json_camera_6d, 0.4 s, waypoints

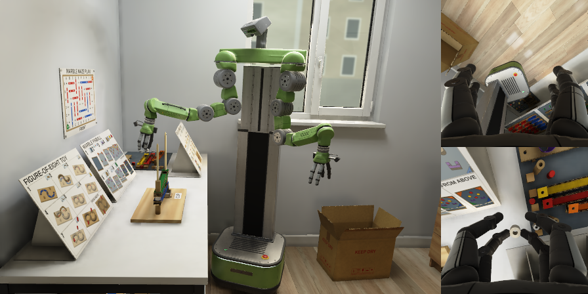R -445 3 1890, -25 94 25, 16 -22 96, 36, tips 18 -26 147, 18 26 146, -18 17 149, -18 -15 149. L 525 168 1706, -3 97 22, -66 14 -74, 126, tips 18 74 147, 18 -74 147, -18 -74 147, -18 74 147. Base. Camera 1350, 4 -97 -22
{"right": {"position": [-0.445, 0.003, 1.890], "rotation": [-0.956, -0.278, 0.099, 0.163, -0.216, 0.963], "gripper": 0.036, "thumb": [0.018, -0.026, 0.147], "index": [0.018, 0.026, 0.146], "middle": [-0.018, 0.017, 0.149], "ring": [-0.018, -0.015, 0.149]}, "left": {"position": [0.525, 0.168, 1.706], "rotation": [0.750, 0.170, -0.639, -0.660, 0.144, -0.737], "gripper": 0.126, "thumb": [0.018, 0.074, 0.147], "index": [0.018, -0.074, 0.147], "middle": [-0.018, -0.074, 0.147], "ring": [-0.018, 0.074, 0.147]}, "base": [0.000, 0.000, 0.000]}

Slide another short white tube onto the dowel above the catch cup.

{"right": {"position": [-0.381, 0.037, 1.795], "rotation": [-0.968, -0.231, -0.098, -0.046, -0.219, 0.975], "gripper": 0.036, "thumb": [0.018, -0.026, 0.147], "index": [0.018, 0.026, 0.147], "middle": [-0.018, 0.004, 0.145], "ring": [-0.018, -0.003, 0.145]}, "left": {"position": [0.524, 0.168, 1.707], "rotation": [0.750, 0.172, -0.638, -0.660, 0.143, -0.737], "gripper": 0.126, "thumb": [0.018, 0.074, 0.147], "index": [0.018, -0.074, 0.147], "middle": [-0.018, -0.074, 0.147], "ring": [-0.018, 0.074, 0.147]}, "base": [0.000, 0.000, 0.000]}
